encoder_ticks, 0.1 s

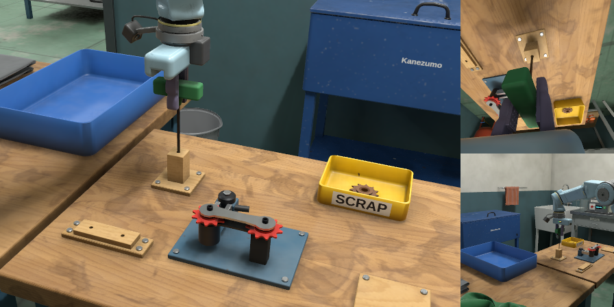R joints 5 45 -14 61 -16 89 46, 682 -124 953, 0 1 -100, 100 1 0, 21. Torso joints 425. Camera -14 -439 1272, 83 27 -48, 33 -94 4
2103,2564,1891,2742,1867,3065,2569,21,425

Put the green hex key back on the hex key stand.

2103,2566,1892,2746,1870,3059,2571,0,425
